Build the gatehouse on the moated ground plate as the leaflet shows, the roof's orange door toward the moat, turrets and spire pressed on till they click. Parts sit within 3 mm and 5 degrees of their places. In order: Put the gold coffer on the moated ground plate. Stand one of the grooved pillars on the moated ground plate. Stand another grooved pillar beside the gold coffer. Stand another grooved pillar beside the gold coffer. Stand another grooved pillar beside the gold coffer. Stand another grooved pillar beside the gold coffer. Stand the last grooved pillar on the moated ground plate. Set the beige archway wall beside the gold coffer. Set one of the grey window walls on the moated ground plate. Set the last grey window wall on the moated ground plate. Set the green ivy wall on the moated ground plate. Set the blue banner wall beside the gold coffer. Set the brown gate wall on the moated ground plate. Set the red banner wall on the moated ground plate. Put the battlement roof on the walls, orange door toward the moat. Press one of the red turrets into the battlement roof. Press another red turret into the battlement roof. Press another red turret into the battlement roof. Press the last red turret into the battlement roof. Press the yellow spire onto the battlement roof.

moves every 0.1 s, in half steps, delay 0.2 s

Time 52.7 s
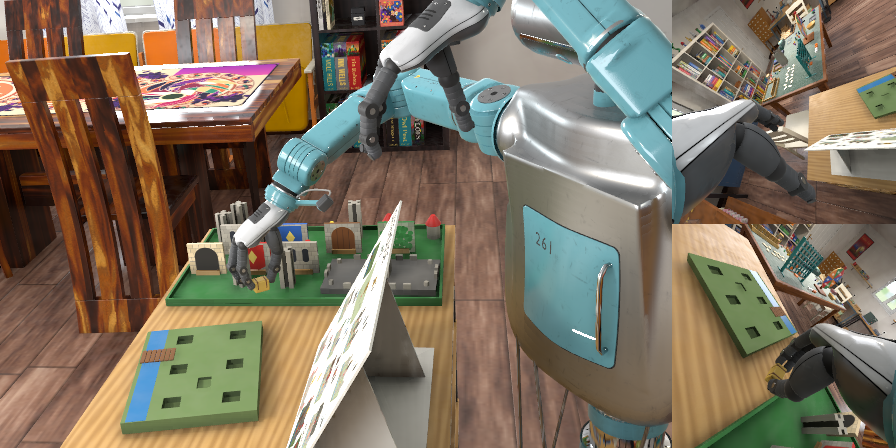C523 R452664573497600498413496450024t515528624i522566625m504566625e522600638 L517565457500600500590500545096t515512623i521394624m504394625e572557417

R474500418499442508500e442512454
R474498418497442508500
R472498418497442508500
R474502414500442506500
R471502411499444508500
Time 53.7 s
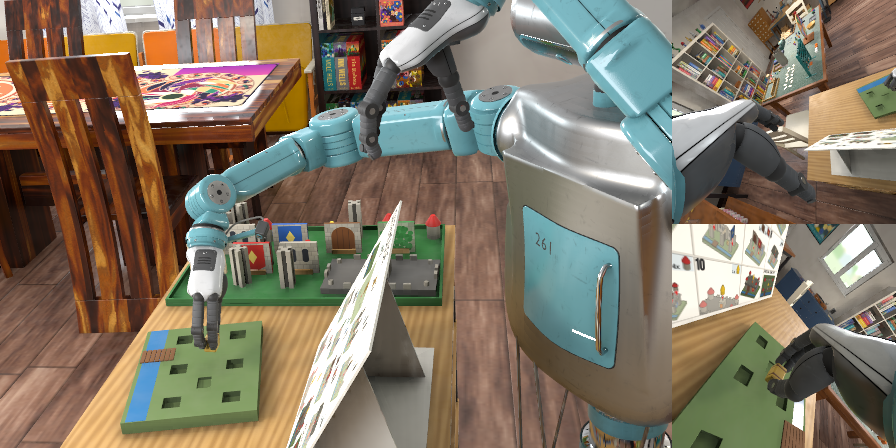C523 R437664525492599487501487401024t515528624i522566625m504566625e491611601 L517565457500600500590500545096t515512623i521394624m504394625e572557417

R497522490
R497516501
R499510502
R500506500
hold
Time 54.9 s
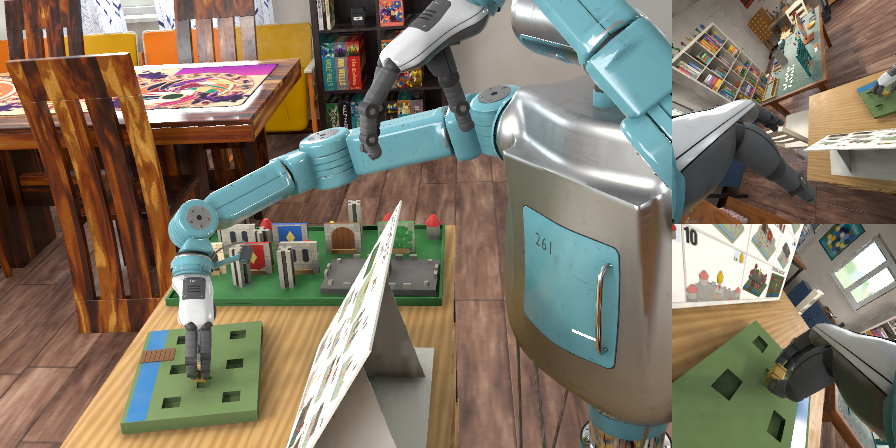C523 R434670516491599486510487401024t515528624i522566625m504566625e488616590 L517565457500600500590500545096t515512623i521394624m504394625e572557417

R502506501
R503504503
R502502505503500497500
R499504502506500494500
R497506497510500491500
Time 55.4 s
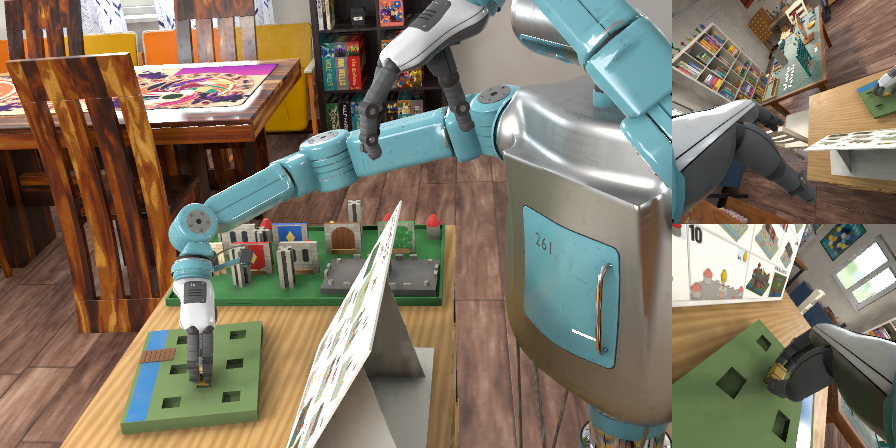C523 R435672517492599487511487401024t515528624i522566625m504566625e488616590 L517565457500600500590500545096t515512623i521394624m504394625e572557417

R494506494513500488500
R494506494513500488500
R498506495509500493500
R499504497505500498500
R500504500
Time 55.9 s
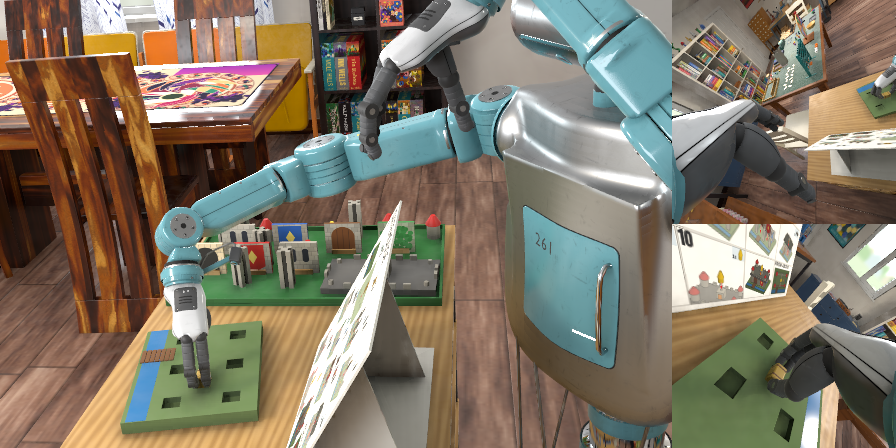C523 R434673516502600496510496401024t515528624i522567626m504566625e486615581 L517565457500600500590500545096t515512623i521394624m504394625e572557417

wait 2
R500502500t500505499i499497499m500498499
R500500500t500499500i500499500m500499500
Ri500501500m500501500
Rt500499500i500502500m500502500
Rt500498500i500503500m500503500
Rt500497500i500503500m500503500
Rt500492500i500508500m500508500
R500494500t500489500i500510500m500511500
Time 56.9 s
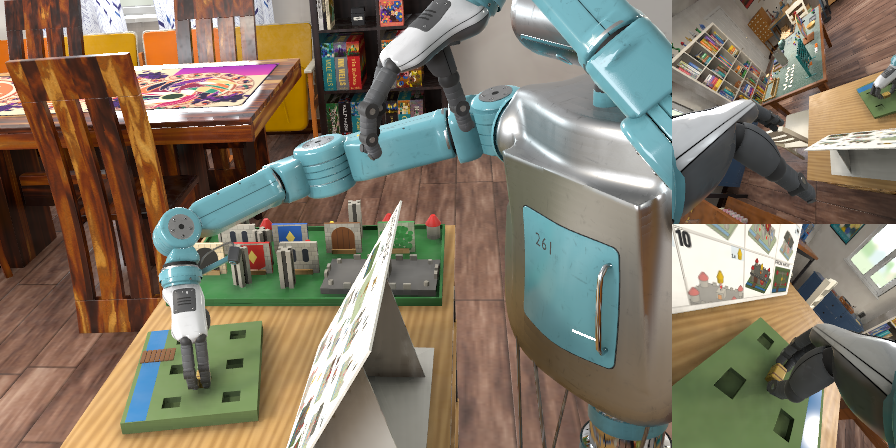C523 R434673516502600498510497401028t515526624i521569626m504568625e486615579 L517565457500600500590500545096t515512623i521394624m504394625e572557417

R499480502e498484506
R500462506500504500500m500504500e496476518
R499436525500516500500e502464554
R500418553500530500500e507458586
R500424587501540498500e524460609
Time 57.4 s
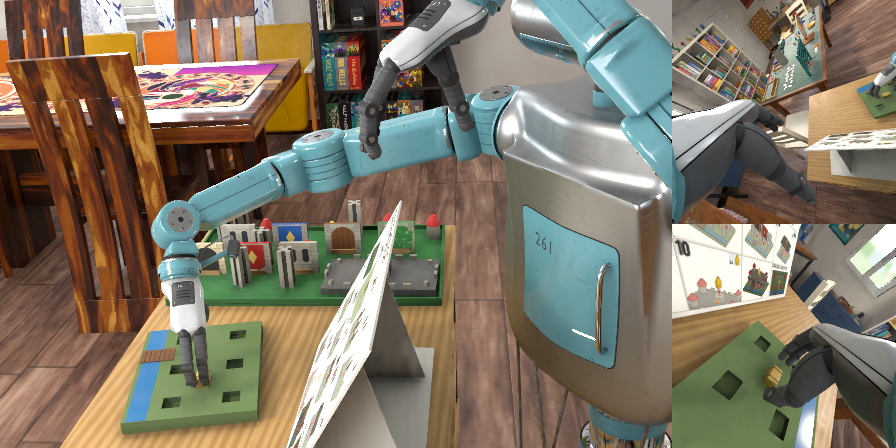C523 R434669517502600498509497400050t515514624i521579626m504580626e486612581 L517565457500600500590500545096t515512623i521394624m504394625e572557417

R500442611501548498500e540464619
R500462623500554500500e551472616
R500478628501556498500e558482604
R499488625501556498500e563486591
R501496621501556498500
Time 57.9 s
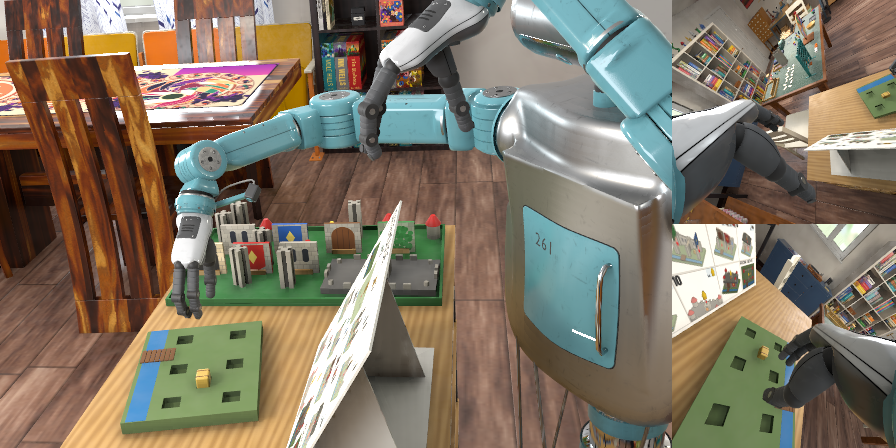C523 R434652540501600498470498405051t515514624i521580626m504580626e494602610 L517565457500600500590500545096t515512623i521394624m504394625e572557417

R500498617500558500500
R500500617501558498500
R499500614501556498500
R498500612503556499500
R500500613503558499500
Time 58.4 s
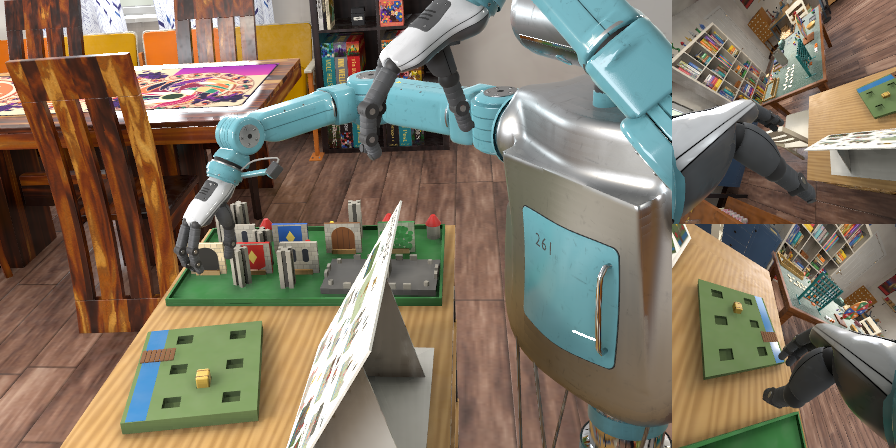C523 R434651573501600498426499433051t515514624i521580626m504580626e510600630 L517565457500600500590500545096t515512623i521394624m504394625e572557417

R499500614500558500500
R499500614500558500500
R500500617503558499500
R499500619503558499500
R498500623502556501500
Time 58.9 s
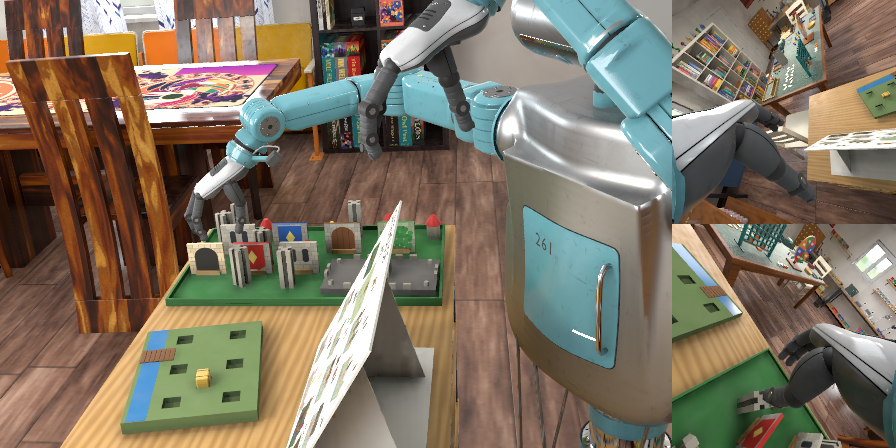C523 R433651604500600498402500481051t515514624i521580626m504580626e523599639 L517565457500600500590500545096t515512623i521394624m504394625e572557417

R500502628502556501500
R499500632503556499500
R498500629503550499500
R499502621503544499500
R500506604502534501500
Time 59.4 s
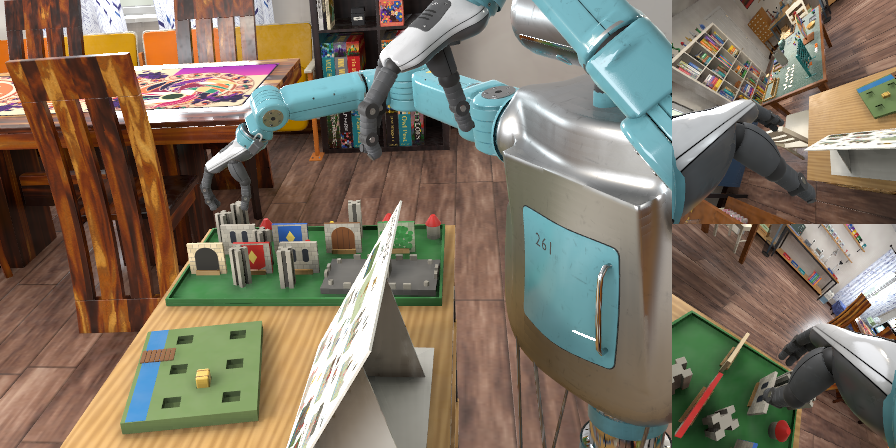C523 R433651638500600499406500534051t515514624i521580626m504580626e528598642 L517565457500600500590500545096t515512623i521394624m504394625e572557417

R500510581502522501500
R499518549502510501500
R498524518
R499518504
hold
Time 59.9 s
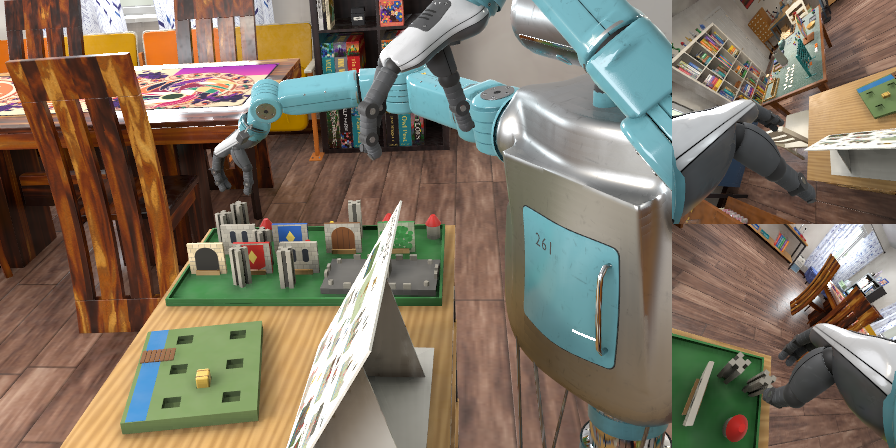C523 R433653663500600499418500558051t515514624i521580626m504580626e525599640 L517565457500600500590500545096t515512623i521394624m504394625e572557417

R500504500
R500504500
R500504500
hold
R500502500
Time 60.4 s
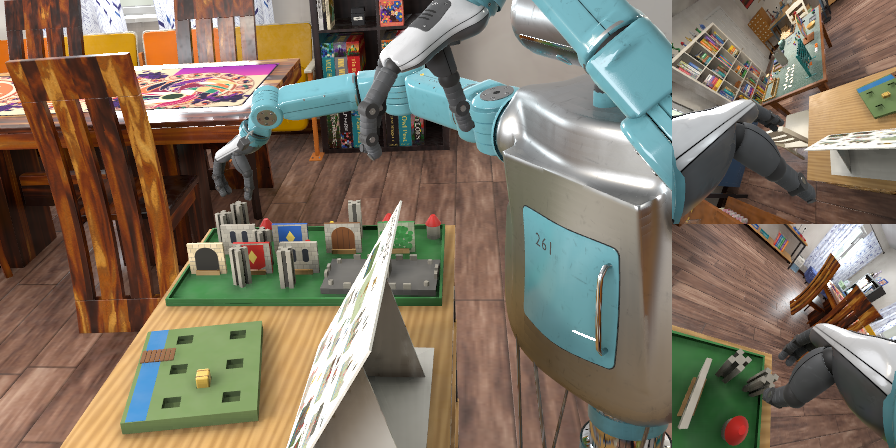C523 R432656664500600500418500558051t515514624i521580626m504580626e525599640 L517565457500600500590500545096t515512623i521394624m504394625e572557417

hold
hold
hold
R503518499t500507500i500494500m500494500
R506536500t500513500i500489500m500488500
R504542501t500513500i500487500m500488500
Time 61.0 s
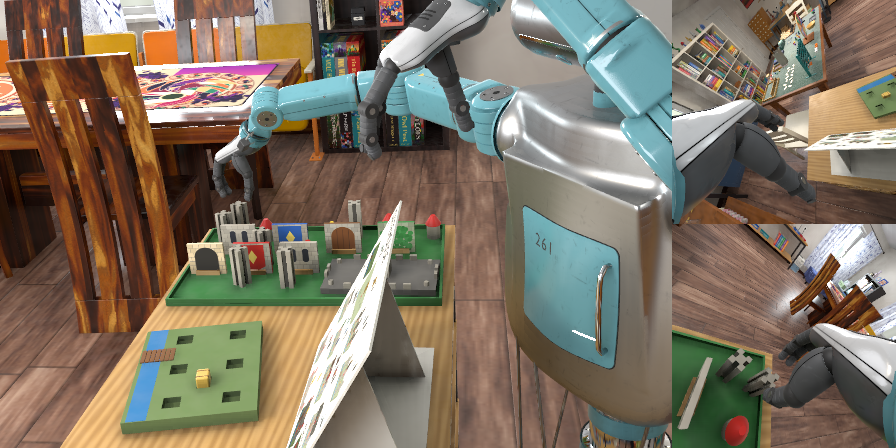C523 R432656664500600500418500558051t515514624i521580626m504580626e524599640 L517565457500600500590500545096t515512623i521394624m504394625e572557417

R502534501t500511500i500487500m500487500
R500520500t500510500i500494500m500494500
Rt500502500i500496499
Rt500502499m500499499
Rt500507497i499494498m500497498
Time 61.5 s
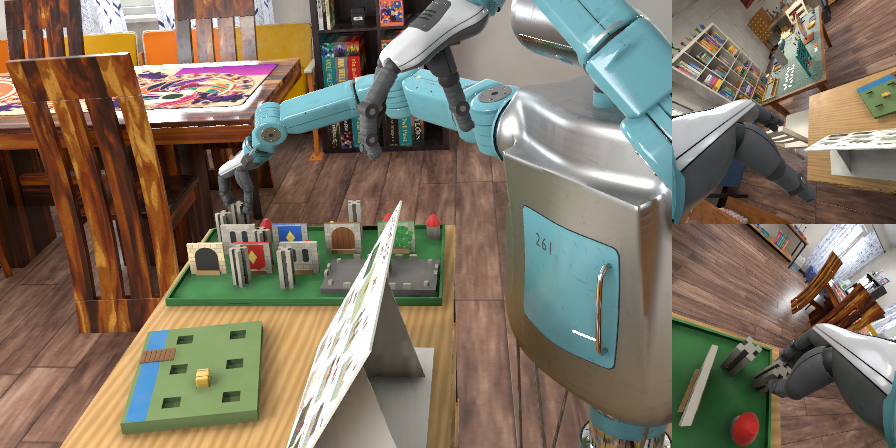C523 R433664664500600500418500558022t515528625i521565626m504565626e524600639 L517565456500600500590500545096t515512623i521394624m504394625e572557417

Rt501511497i499493498m500496498
hold
Rt501509498
Rt500507498i500494499
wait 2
R501482498
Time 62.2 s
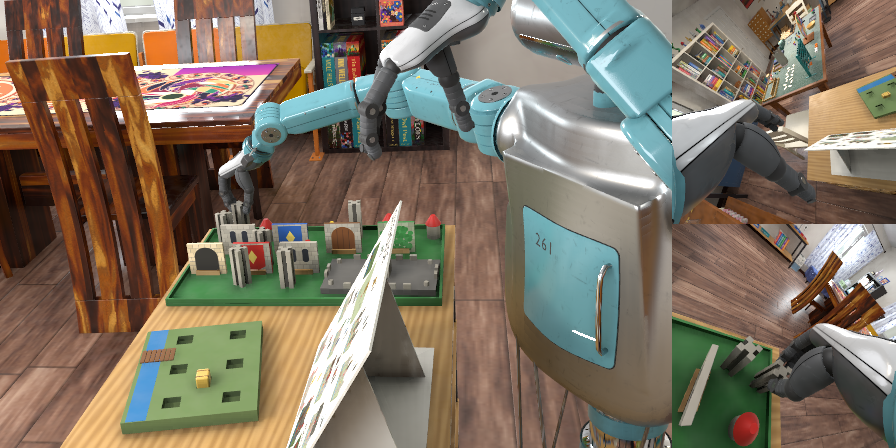C523 R433665664500600500418500558021t515528624i521563625m504564625e524600639 L517565457500600500590500545096t515512623i521394624m504394625e572557417

R501456496
R500424487500496500500
R502402471502492501500
R505394446502490501500
R506398424502490501500t501510498
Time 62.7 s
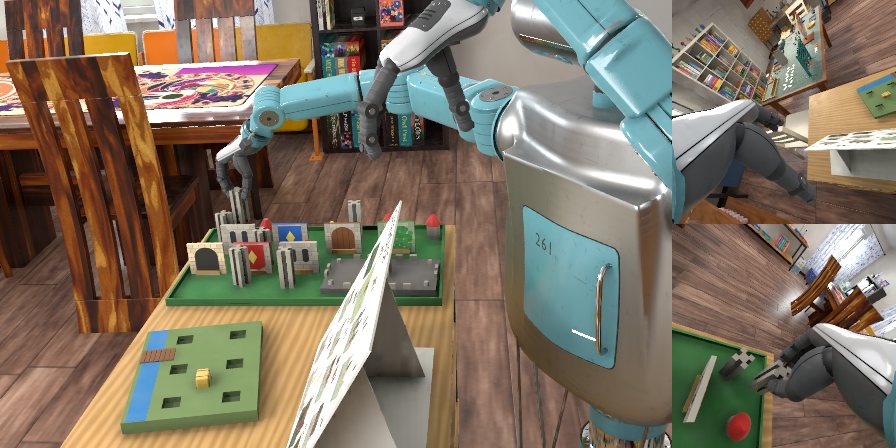C523 R433653662499600500417499556021t515527624i521563626m504564625e526598640 L517565457500600500590500545096t515512623i521394624m504394625e572557417

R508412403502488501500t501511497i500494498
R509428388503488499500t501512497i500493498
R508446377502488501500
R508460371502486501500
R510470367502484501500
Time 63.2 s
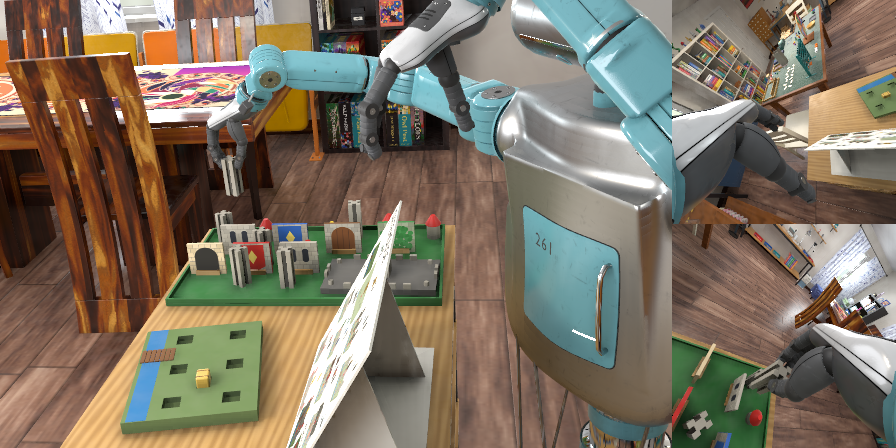C523 R435629638498600503412497547021t515528624i521563626m504564625e528596642 L517565457500600500590500545096t515512623i521394624m504394625e572557417

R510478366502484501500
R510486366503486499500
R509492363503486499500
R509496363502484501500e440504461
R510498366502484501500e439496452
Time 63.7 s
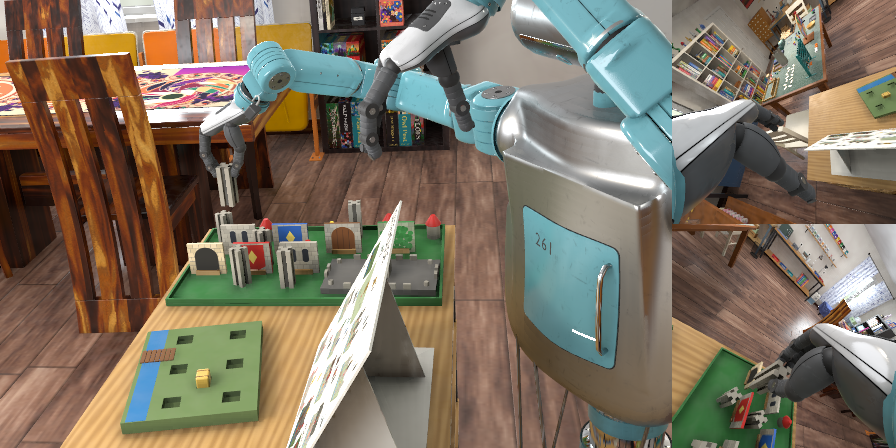C523 R438622602496600505406495535021t515528624i522563626m504564625e519597637 L517565457500600500590500545096t515512623i521394624m504394625e572557417

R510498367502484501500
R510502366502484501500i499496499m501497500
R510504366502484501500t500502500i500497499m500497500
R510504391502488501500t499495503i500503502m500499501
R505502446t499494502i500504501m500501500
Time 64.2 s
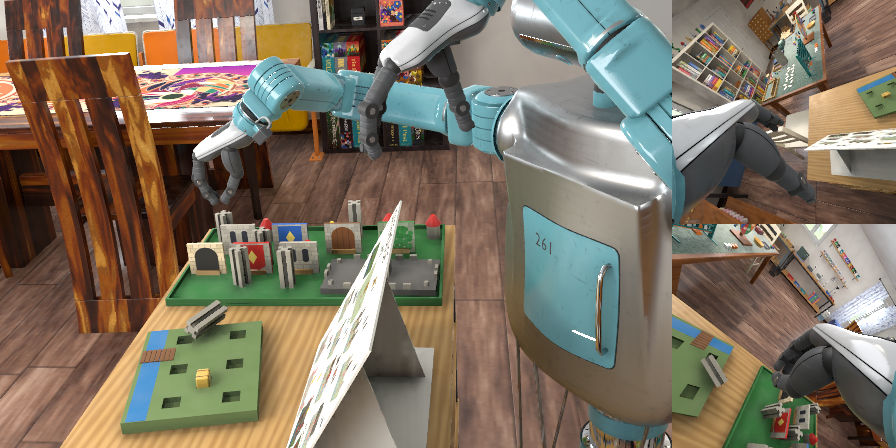C523 R441622566494600507402493520004t516539621i521555623m504560624e502597622 L517565457500600500590500545096t515512623i521394624m504394625e572557417

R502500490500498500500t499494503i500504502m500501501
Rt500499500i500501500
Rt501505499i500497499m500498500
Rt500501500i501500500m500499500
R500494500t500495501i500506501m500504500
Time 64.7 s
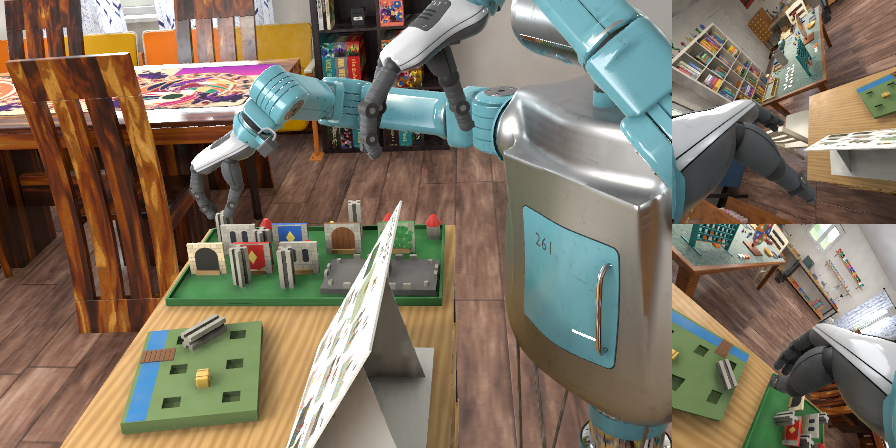C523 R442622556493599508402492516011t515534624i521559625m504560625e496598613 L517565457500600500590500545096t515512623i521394624m504394625e572557417

R500476500t500488501i500512501m500511500
R497466501497502501500t500484500i500516500m500515500
R487480508490506503500t500486500i500514500m500514500
R478506513483510507500
R480538514473514509500
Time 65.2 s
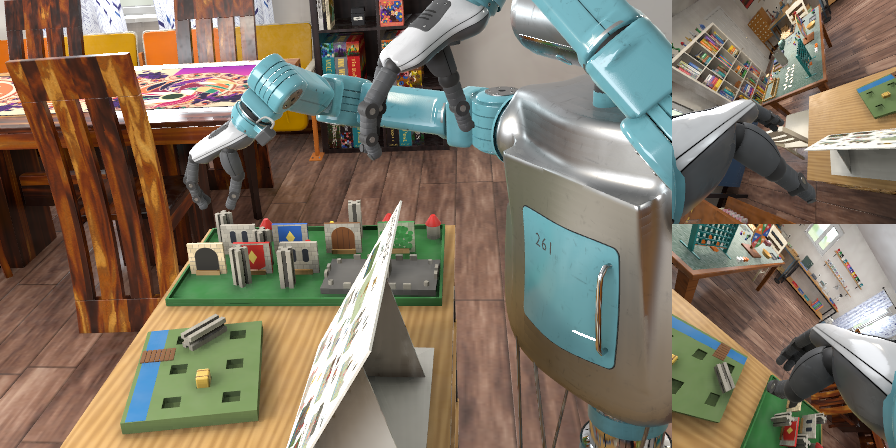C523 R442618556493600506402492517034t515523624i521571625m504572625e495596613 L517565456500600500590500545096t515512623i521394624m504394625e572557417

R488558510468518512500m500501500
R495564509468520512500
R498560506468518512500
R500558506468518512500
R500558506468518512500
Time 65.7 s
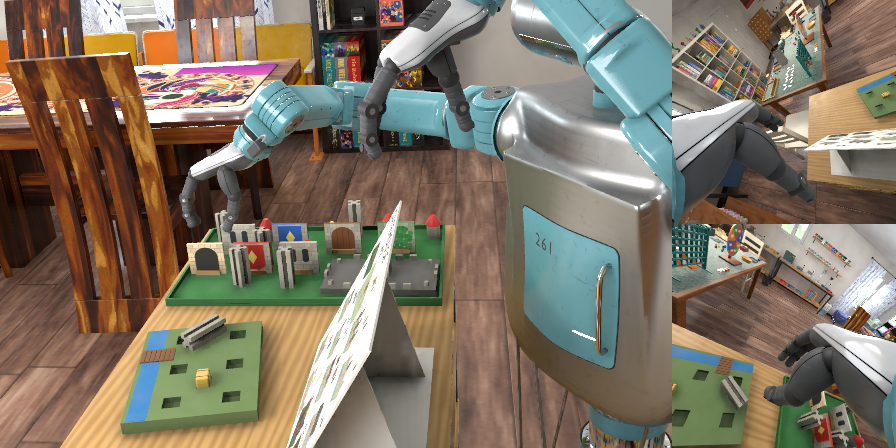C523 R438629558483597482407490534046t515517624i521577626m504578625e501601621 L517565457500600500590500545096t515512623i521394624m504394625e572557417

R501560504468518512500
R501560504467518514500
R501562504467520514500
R502566505466520511500
R501572504466518511500
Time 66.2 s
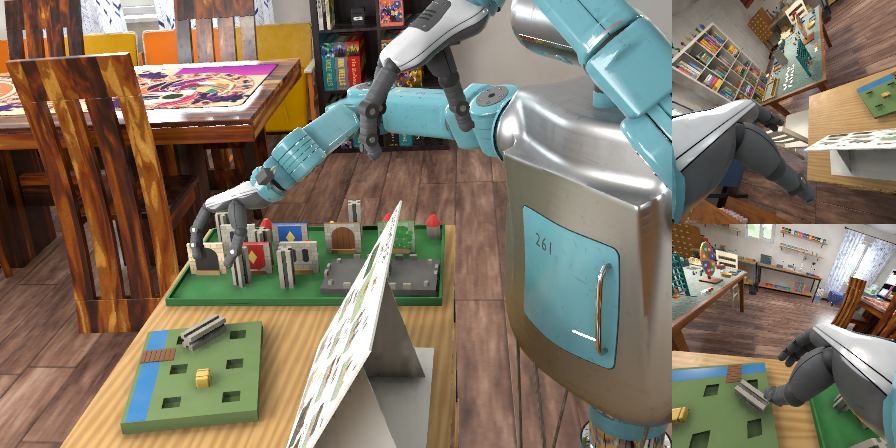C523 R437645558467585459415493552046t515516624i521577626m504578625e509605629 L517565457500600500590500545096t515512623i521394624m504394625e572557417

R501574503473516509500
R502564501483510507500
R502550501
R502530501
R500514500e495498496
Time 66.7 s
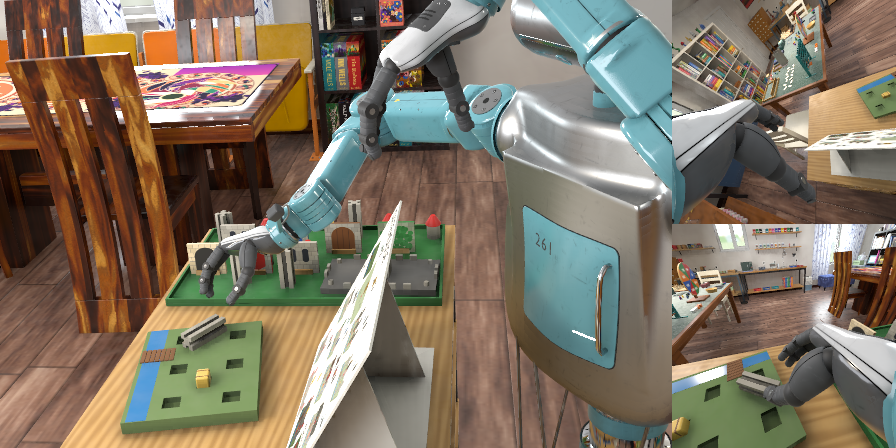C523 R437662558455571446423500564046t515516624i521577626m504578625e511610630 L517565457500600500590500545096t515512623i521394624m504394625e572557417

hold
hold
hold
R493510489
R485522477500502500500
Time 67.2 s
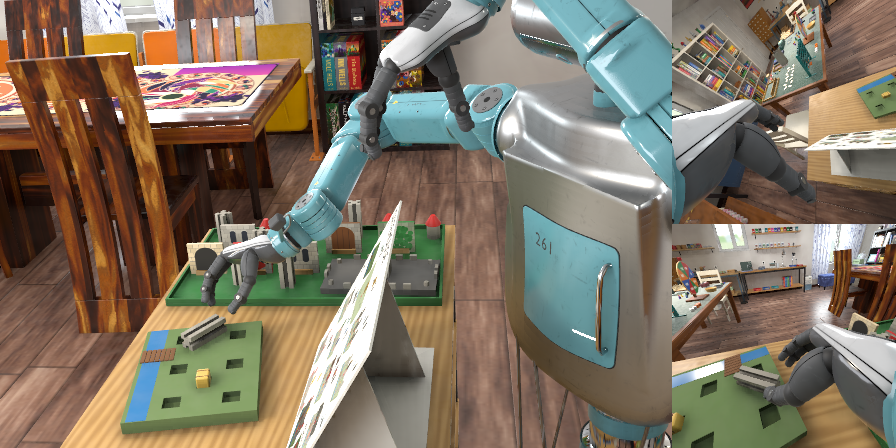C523 R437665558455571446423500564046t515516624i521577626m504578625e511611629 L517565457500600500590500545096t515512623i521394624m504394625e572557417

R482528474
R485526477
R490516488
R495506496
hold
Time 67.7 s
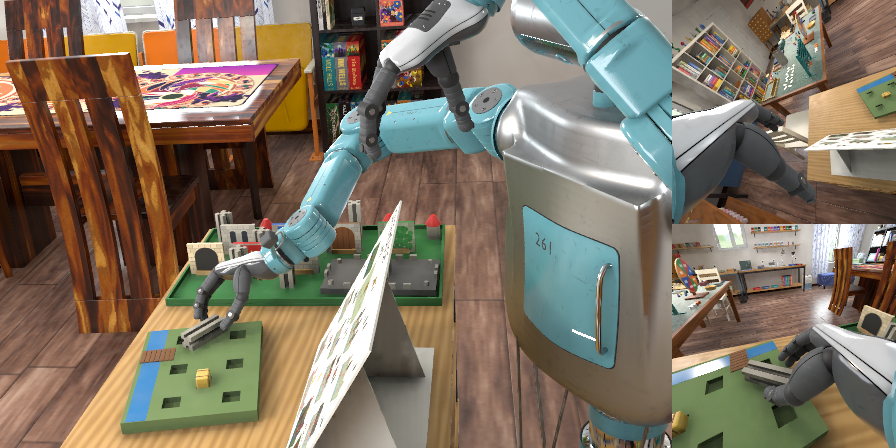C523 R433671553455571446423500564046t515516624i521577626m504578625e507616624 L517565457500600500590500545096t515512623i521394624m504394625e572557417

hold
R500502500
R499504497
R496506494
R496506494
R497504497
hold
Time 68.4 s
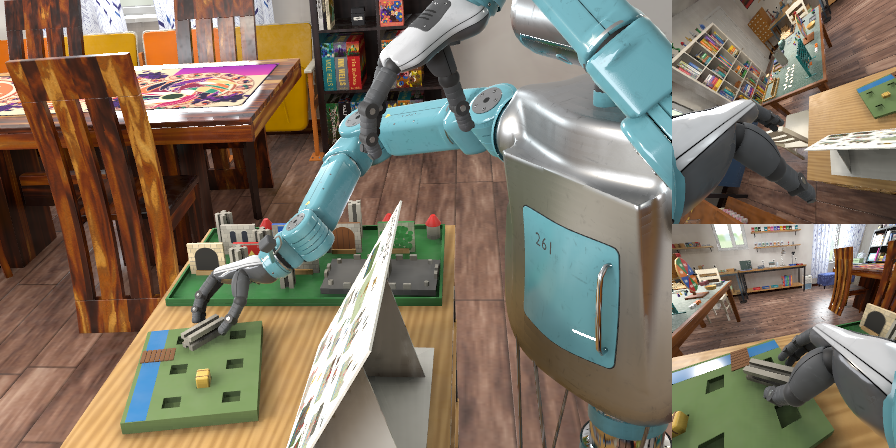C523 R433672552454571446424500564046t515516624i521577626m504578625e506617623 L517565457500600500590500545096t515512623i521394624m504394625e572557417

hold
Rt500502500i500499500m500499500
Rt500507500i500493500m500494500
Rt500512500i500488500m500488500
Rt500512500i500488500m500488500
Rt500511500i500488500m500488500
Rt500503500i500494500m500495500
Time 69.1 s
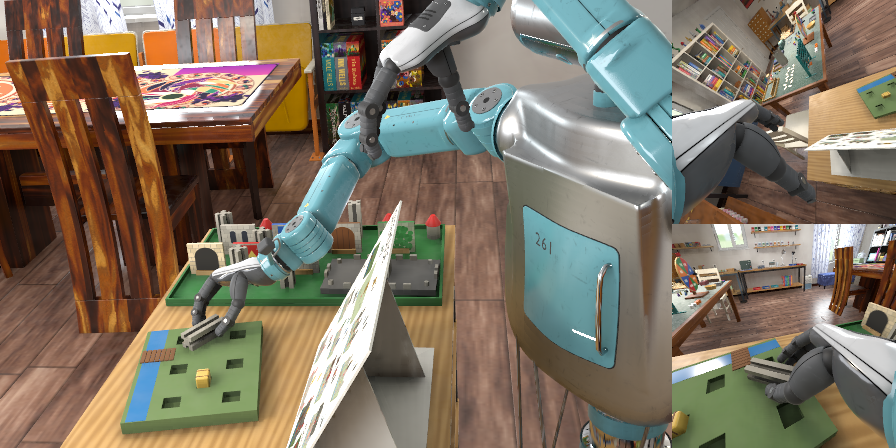C523 R432673552454571446423500564034t515523624i521571626m504572625e506617622 L517565457500600500590500545096t515512623i521394624m504394625e572557417

Rt500503498i500497498m500500499
Rt501511496i499495497m500499498
Rt502517495i499492497m500497498
hold
Rt501515496i500490497m500495498
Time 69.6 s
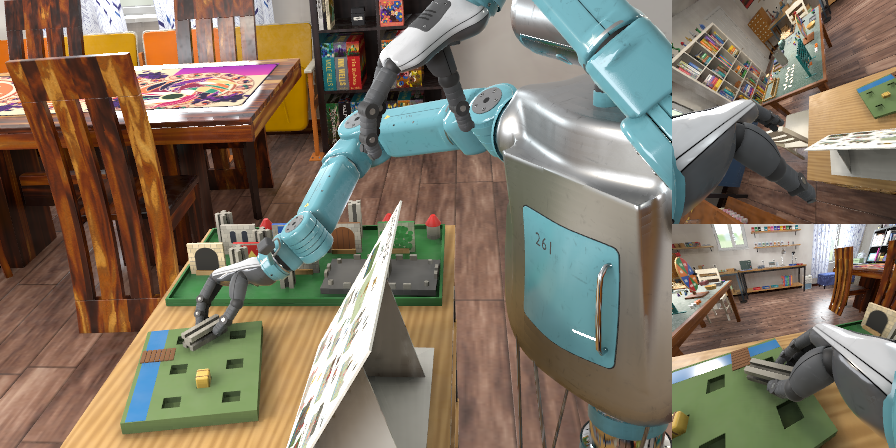C523 R432673552455571446423500564023t515527624i521564625m504565625e506617622 L517565457500600500590500545096t515512623i521394624m504394625e572557417

Rt501514496i500489497
hold
hold
R500480500
R500460500
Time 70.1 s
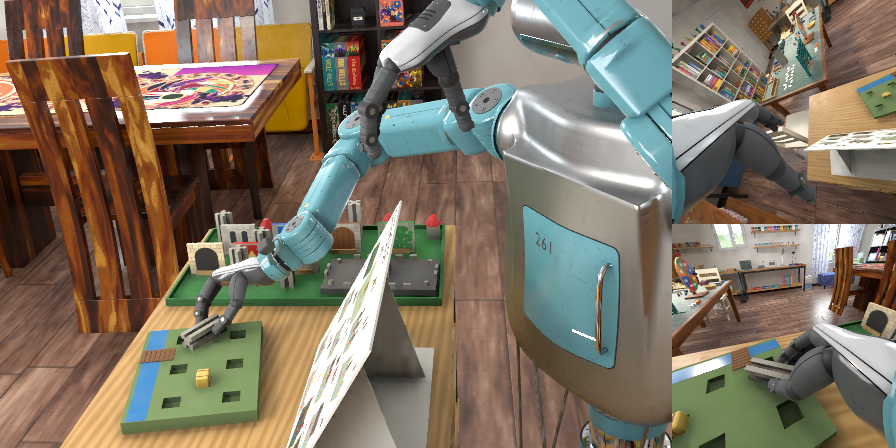C523 R432673552454571446423500564021t515529624i521565625m504565625e506617622 L517565457500600500590500545096t515512623i521394624m504394625e572557417

R498448499507498498500
R496448499517496495500
R498462495526492492500
R496478492533490491500
R494486494536488490500
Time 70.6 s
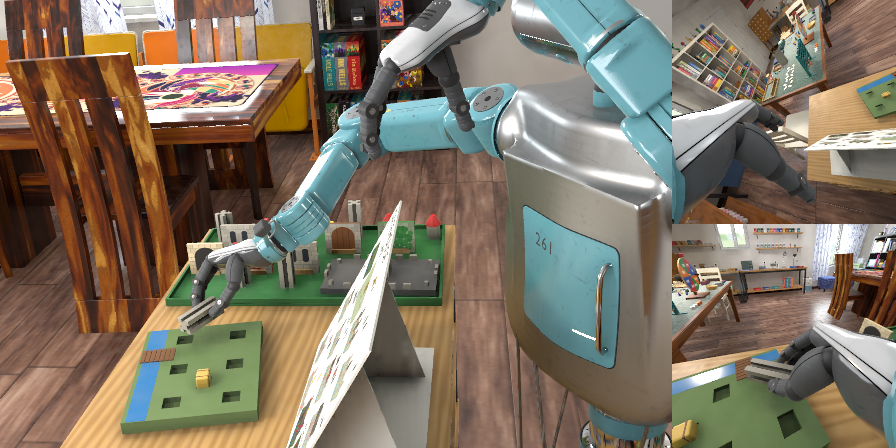C523 R432663552456574450423497563021t515529624i521564625m504565625e505614623 L517565457500600500590500545096t515512623i521394624m504394625e572557417

R494488494536488490500
R494488494536490490500
R494488494536490490500e474490467
R493490491536488490500e474488467
R492492493537488492500
